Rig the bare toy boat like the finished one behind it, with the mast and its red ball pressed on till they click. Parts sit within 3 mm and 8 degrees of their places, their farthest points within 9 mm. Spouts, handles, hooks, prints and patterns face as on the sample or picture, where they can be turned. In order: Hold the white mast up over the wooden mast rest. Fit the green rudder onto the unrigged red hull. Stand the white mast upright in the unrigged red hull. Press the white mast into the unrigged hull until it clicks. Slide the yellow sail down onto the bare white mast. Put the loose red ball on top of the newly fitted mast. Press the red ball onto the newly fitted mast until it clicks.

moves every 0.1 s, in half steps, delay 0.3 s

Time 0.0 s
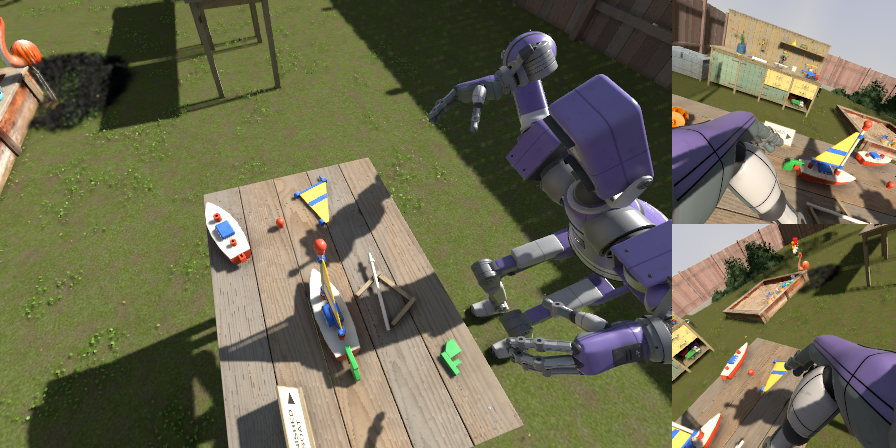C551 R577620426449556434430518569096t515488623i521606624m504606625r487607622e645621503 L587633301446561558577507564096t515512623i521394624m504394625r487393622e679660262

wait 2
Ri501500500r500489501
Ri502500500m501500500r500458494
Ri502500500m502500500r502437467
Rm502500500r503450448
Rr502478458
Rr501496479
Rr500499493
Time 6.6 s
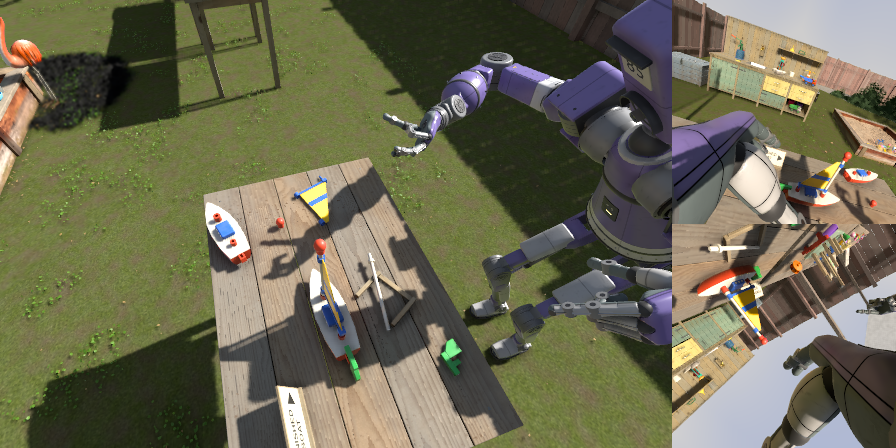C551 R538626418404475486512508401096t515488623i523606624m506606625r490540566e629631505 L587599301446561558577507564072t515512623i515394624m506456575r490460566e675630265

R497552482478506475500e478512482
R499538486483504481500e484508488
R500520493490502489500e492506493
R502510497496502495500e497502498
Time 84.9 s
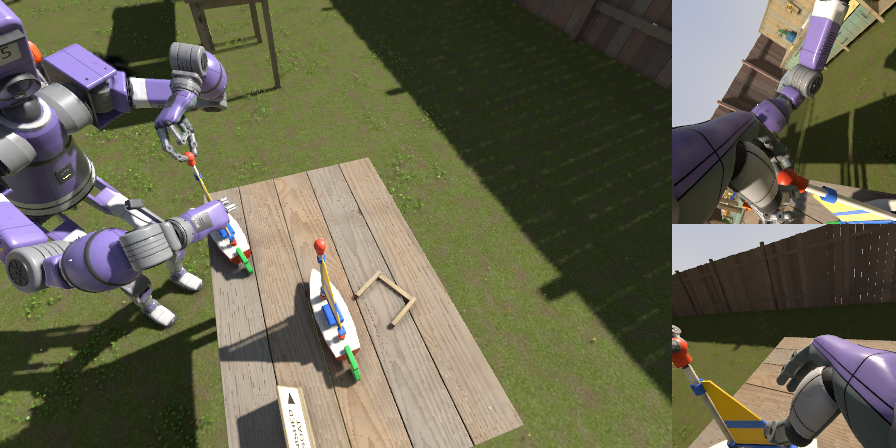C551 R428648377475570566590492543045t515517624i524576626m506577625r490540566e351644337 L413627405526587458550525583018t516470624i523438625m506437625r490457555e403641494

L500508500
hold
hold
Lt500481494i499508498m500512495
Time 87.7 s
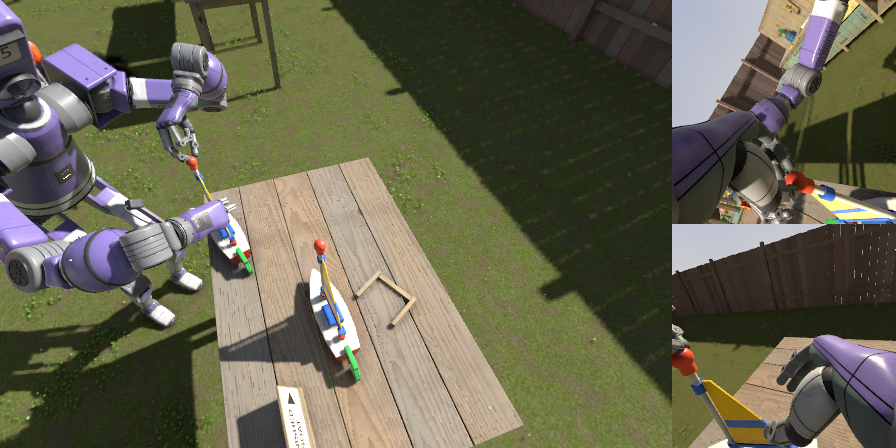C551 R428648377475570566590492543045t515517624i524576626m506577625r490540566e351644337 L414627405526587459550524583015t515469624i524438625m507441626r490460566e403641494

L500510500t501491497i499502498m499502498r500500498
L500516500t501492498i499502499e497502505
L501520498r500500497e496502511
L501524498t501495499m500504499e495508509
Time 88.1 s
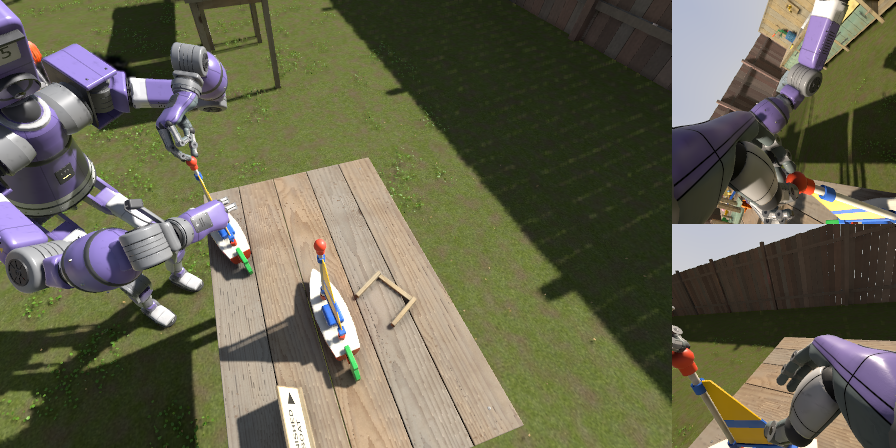C551 R428648377475570566590492543045t515517624i524576626m506577625r490540566e351644337 L414627405526587458551525583010t515468625i524442626m507445626r490460566e403641495

L503528499i499504499
L503528499t502494498m501504499
hold
hold
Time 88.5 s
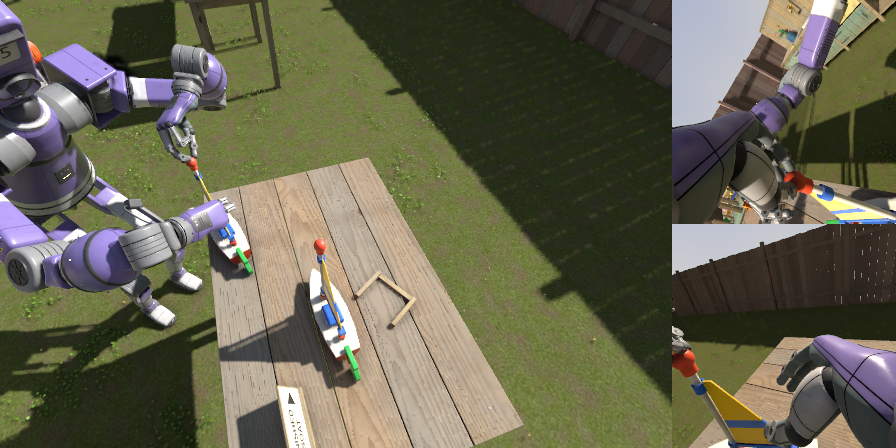C551 R428648378475570566590492543045t515517624i524576626m506577625r490540566e351644337 L414628405526586457551525582010t514466624i523440625m505443625r490460563e402641496

hold
R504496493497502498500 L503518499t501496499i500501499m500502499
R506488482493506496500 L503504499t501504500i500494500m501493501r500500501
R513472463489510491500 L501476498t501514501i500486500m501484501r500500503
R515460448484512488500 L499444502500500500500t501517501i501485501m500482501
R515452439480514486500 L493418512497498498500i500489500m500487500
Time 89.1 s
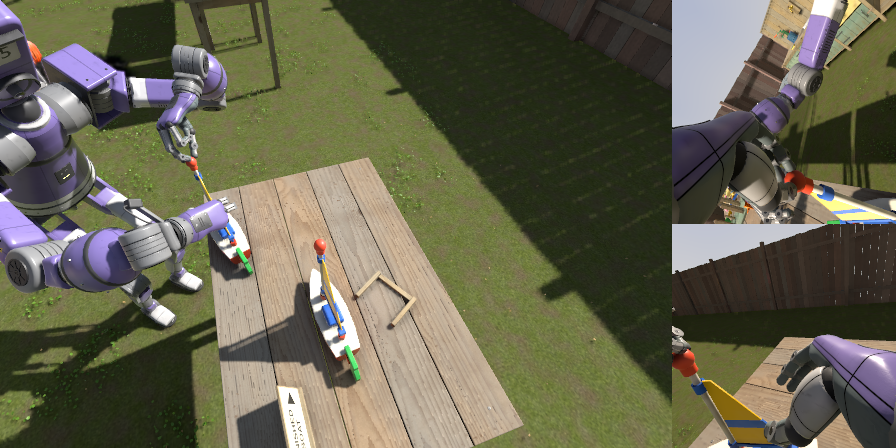C551 R428648377475571566590492542045t515517624i524576626m506577625r490540566e351644337 L414628406526586457551526582010t514466624i523440625m506443625r490460563e402642496

R514458445482514487500 L489414522497498498500t500506500i500495500
R511468458487512490500 L487416525496498500500
R508482475491508495500 L488426523494498499500
R504492489495504497500 L491448518
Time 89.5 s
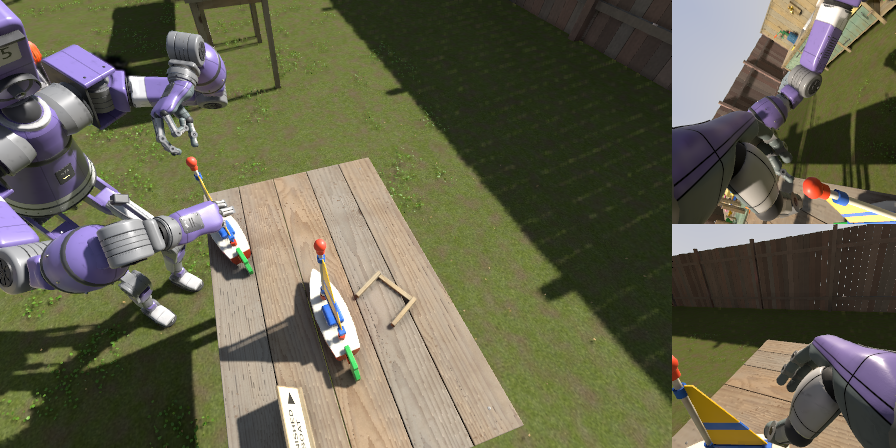C551 R431641368486579560593489536045t515517624i524576626m506577625r490540566e350638334 L413619406526587457550525583041t515481624i524425626m506425625r490460566e404636493

L496470511
L498488503
hold
hold
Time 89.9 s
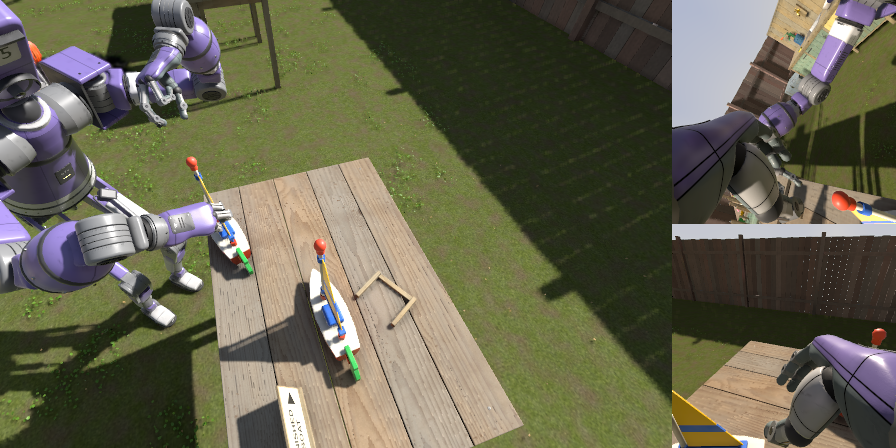C551 R433636361493583555594487531045t515517624i524576626m506577625r490540566e349634332 L411604411528585455549528582045t515483624i524423625m506423625r490460566e406628493

hold
hold
hold
hold
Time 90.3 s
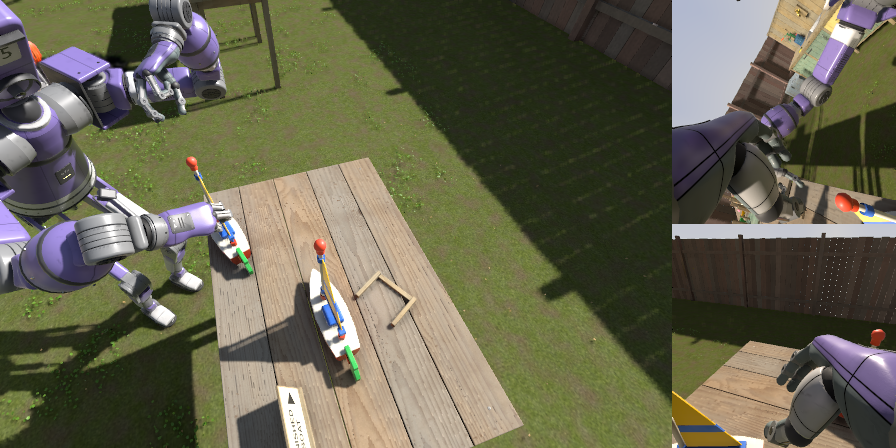C551 R434636361494584555594487531045t515517624i524576626m506577625r490540566e349634332 L411602411528585455550528582045t515483624i524423625m506423625r490460566e406627492

hold
hold
hold
hold
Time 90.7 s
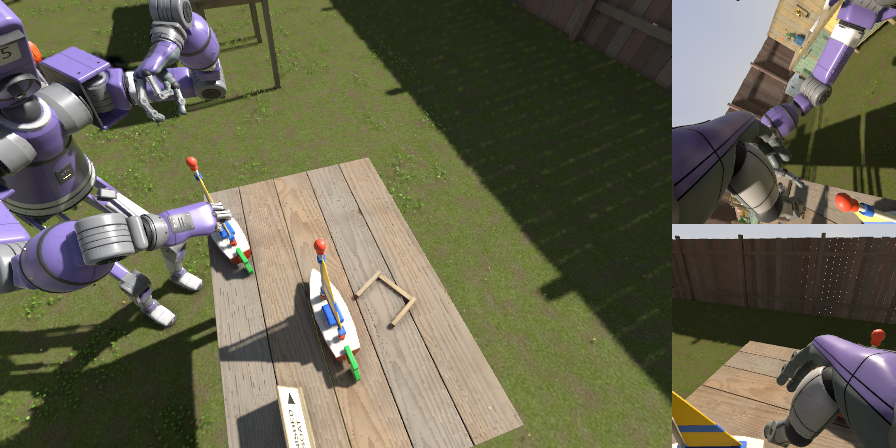C551 R434636361494584555594487531045t515517624i524576626m506577625r490540566e349634332 L411602411528585455550528582045t515483624i524423625m506423625r490460566e406627492

hold
hold
hold
hold
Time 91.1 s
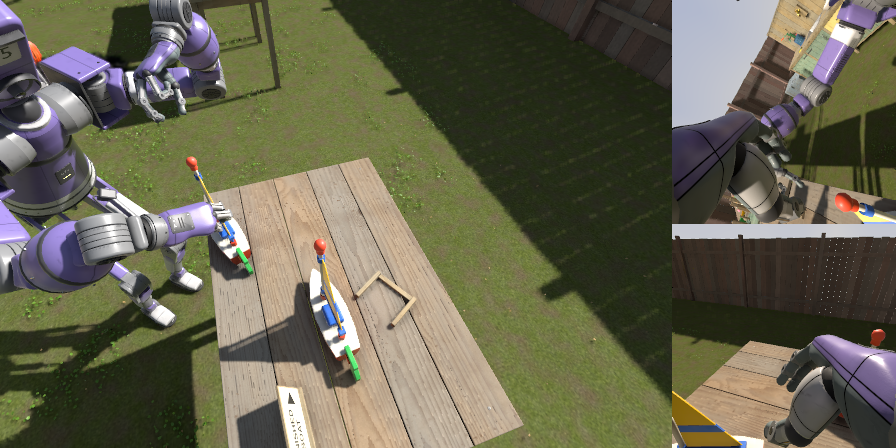C551 R434636361494583555594487531045t515517624i524576626m506577625r490540566e349634332 L411602411528585455550528582045t515483624i524423625m506423625r490460566e406627492

done
